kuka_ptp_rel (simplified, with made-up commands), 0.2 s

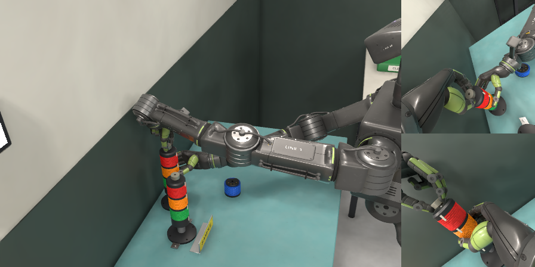R joints 58 -9 -69 47 -27 -20 162, 666 217 937, 34 92 -20, 94 -34 0, 50, tips 16 15 124, 21 79 126, 4 80 126, -12 79 122, -28 88 110. L joints 95 19 -73 20 108 -84 -64, 668 217 1042, 0 0 -100, -41 91 0, 18, tips 16 -30 124, 24 -63 125, 7 -63 125, -10 -43 56, -22 -42 51. Torso joints 402. Base. Camera -76 1110 1798, 48 -70 -53, -85 -53 -6

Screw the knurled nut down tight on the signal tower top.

R: GRIP(34.6)
L: PTP_REL {A1 -1.22, A2 5.25, A3 -0.73, A4 11.73, A5 -1.78, A6 4.86, A7 10.37}
L: GRIP(20.1)
L: SET_thumb({thumb_x 1.0, thumb_y 11.2, thumb_z 3.0})
L: SET_index({index_x 1.0, index_y -6.1, index_z 1.0})
L: SET_middle({middle_x 0.0, middle_y -6.2, middle_z 2.0})
